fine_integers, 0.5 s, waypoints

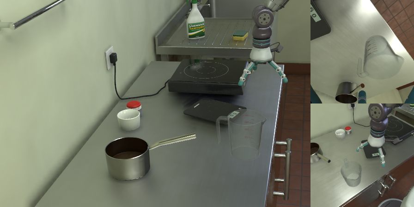R 375 102 229, 2 0 -100, -30 95 0, 119, tips 0 -88 110, 77 44 111, -77 44 111. Camera 241 1720 913, 28 -86 -42, -96 -28 -8
37542,10152,22903,-4727,30892,16,11930,0,-8801,11010,7680,4434,11057,-7680,4434,11057

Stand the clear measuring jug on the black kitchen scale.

40558,21594,19882,-13789,27615,106,11930,0,-8744,11025,7614,4353,11134,-7614,4353,11134
